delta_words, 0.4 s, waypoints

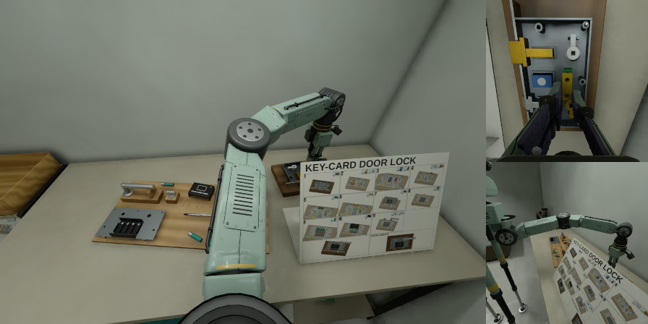R 276 500 580, -1 100 -1, -20 1 98, 13. Base. Camera 1349, 0 66 75, 100 0 0

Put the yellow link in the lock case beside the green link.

R left 1 down 5 away 1 tipaway 0 close 7 B500500500
